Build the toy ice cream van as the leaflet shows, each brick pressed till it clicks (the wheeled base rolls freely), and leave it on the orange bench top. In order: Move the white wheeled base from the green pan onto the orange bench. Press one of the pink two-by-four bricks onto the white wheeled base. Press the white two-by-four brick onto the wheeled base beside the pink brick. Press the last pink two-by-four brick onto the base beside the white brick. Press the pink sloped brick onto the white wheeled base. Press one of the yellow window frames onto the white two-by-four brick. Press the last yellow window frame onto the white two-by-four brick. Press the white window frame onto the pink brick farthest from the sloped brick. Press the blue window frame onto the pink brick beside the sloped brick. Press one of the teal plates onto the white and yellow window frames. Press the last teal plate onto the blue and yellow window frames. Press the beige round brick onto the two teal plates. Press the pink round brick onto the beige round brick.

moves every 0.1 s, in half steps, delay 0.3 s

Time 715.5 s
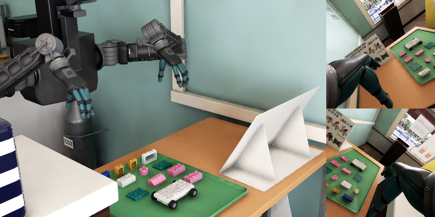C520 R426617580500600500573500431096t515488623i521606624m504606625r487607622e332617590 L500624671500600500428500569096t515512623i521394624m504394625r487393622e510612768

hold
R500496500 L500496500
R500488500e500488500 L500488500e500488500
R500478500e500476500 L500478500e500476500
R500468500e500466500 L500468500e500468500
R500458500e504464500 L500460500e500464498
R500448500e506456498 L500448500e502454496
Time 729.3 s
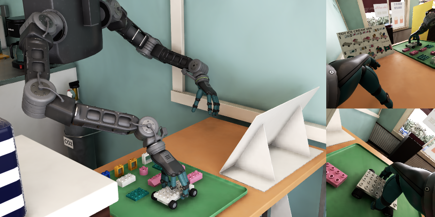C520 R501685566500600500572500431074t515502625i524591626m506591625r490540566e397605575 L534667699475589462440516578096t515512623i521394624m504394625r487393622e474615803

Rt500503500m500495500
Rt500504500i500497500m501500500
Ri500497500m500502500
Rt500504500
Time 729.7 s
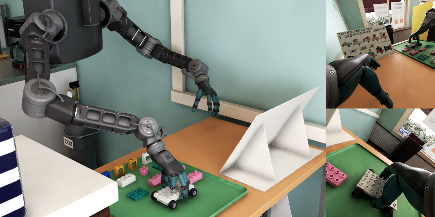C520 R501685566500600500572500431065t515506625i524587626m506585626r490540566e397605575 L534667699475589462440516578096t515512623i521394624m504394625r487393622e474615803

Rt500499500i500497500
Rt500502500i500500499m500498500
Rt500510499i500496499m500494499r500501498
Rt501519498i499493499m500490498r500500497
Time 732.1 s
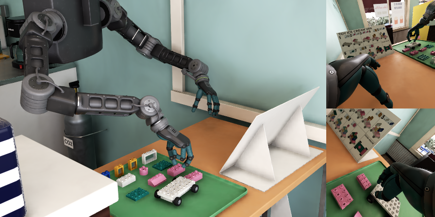C520 R506671586500600500593500462019t515531624i524565625m506564625r490540566e397600572 L534667699475589462440516578096t515512623i521394624m504394625r487393622e474615803

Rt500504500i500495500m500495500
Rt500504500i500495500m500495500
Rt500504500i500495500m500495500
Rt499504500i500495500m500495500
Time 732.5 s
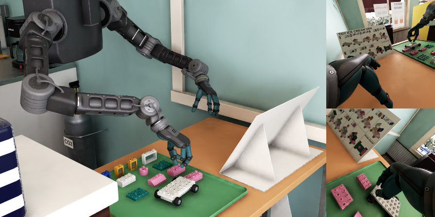C520 R506671586500600500593500462008t515536624i524559625m506558625r490540566e397600572 L534667699475589462440516578096t515512623i521394624m504394625r487393622e474615803

R500500498t499492500i500506500m500509500
R498502492500504500500t500479500i500519500m500522500
R497504480500510500500t500468500i500526500m500528500
R494510462500518500500t500470500i500529500m500527500
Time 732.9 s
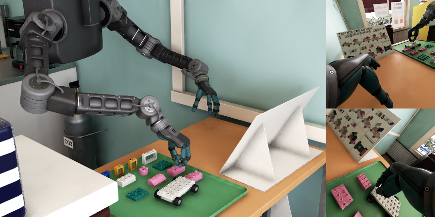C520 R506671586500600500593500462002t515538624i524555626m506555625r490540566e397600572 L534667699475589462440516578096t515512623i521394624m504394625r487393622e474615803

R492514448500524500500i500521500m500519500
R490516442500526500500
R492514446500524500500
R494510460500518500500
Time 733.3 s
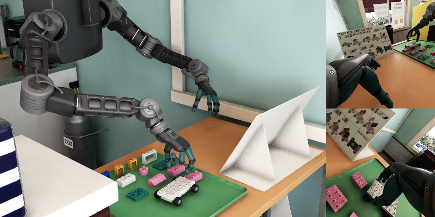C520 R505673579500600500587500451070t515504625i524589626m506588626r490540566e396601572 L534667699475589462440516578096t515512623i521394624m504394625r487393622e474615803

R497506478500512500500
R498502490
R500502496
hold
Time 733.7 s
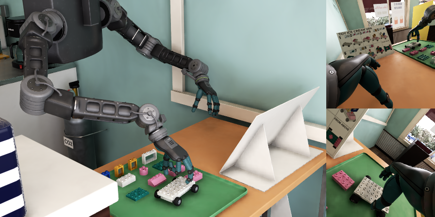C520 R504675570500600501580500440077t515501625i524592626m506592626r490540566e396602573 L534667699475589462440516578096t515512623i521394624m504394625r487393622e474615803

R500500500
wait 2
R498510502498500500500
R496522504
R496536504
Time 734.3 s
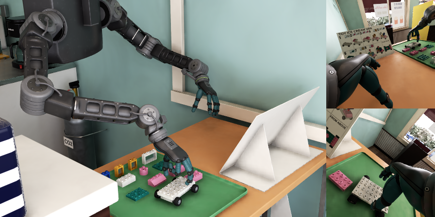C520 R504675569500600501580500439077t515501625i524592626m506592626r490540566e396602573 L534667699475589462440516578096t515512623i521394624m504394625r487393622e474615803

R498544502500500502500
R500540500
R500528502
R498514500
